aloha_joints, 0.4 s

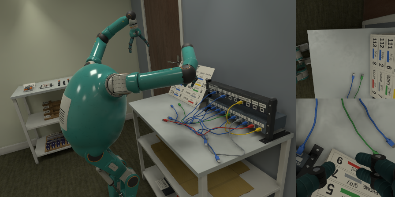R joints 97 66 -52 93 93 -101 -65, 543 -224 1000, 6 6 -100, -42 91 3, 26, tips 0 -22 145, 12 21 146, -12 21 147. L joints 147 71 -80 91 -64 111 40, 457 206 1235, 17 5 -98, 95 -27 15, 126, tips 0 75 145, 12 -74 147, -12 -74 147. Torso joints 422. Base. Camera -367 -1173 1413, 49 80 -35, 82 -56 -11
[2.564, 1.244, -1.397, 1.595, -1.113, 1.935, 0.699, 1.00, 0.000, 0.075, 0.145, 0.012, -0.074, 0.147, -0.012, -0.074, 0.147, 1.700, 1.154, -0.911, 1.630, 1.632, -1.763, -1.131, 0.21, 0.000, -0.022, 0.145, 0.012, 0.021, 0.146, -0.012, 0.021, 0.147, 0.422, 0.000, 0.000, 0.000]

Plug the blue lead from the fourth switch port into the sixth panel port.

[2.559, 1.244, -1.398, 1.599, -1.114, 1.930, 0.699, 1.00, 0.000, 0.075, 0.145, 0.012, -0.074, 0.147, -0.012, -0.074, 0.147, 1.748, 0.917, -0.971, 1.641, 1.599, -1.763, -1.283, 0.21, 0.000, -0.022, 0.145, 0.012, 0.022, 0.146, -0.012, 0.021, 0.147, 0.423, 0.000, 0.000, 0.000]
